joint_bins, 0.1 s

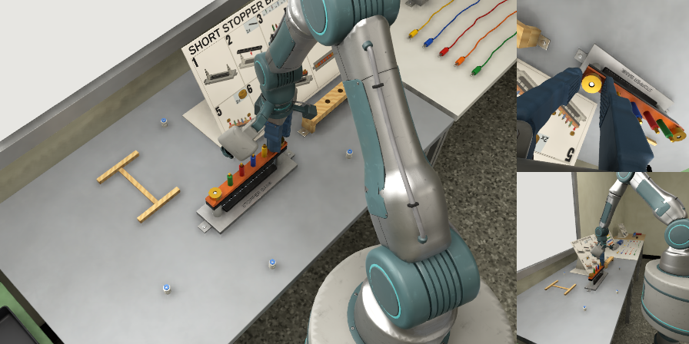R joints 16 40 114 1 26 -41, 509 -137 101, 1 0 -100, -41 91 0, 32. Torso joints 276. Camera -98 416 1187, 43 -36 -82, -64 -77 0

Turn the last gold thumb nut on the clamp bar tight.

129 128 129 129 128 81 90 128
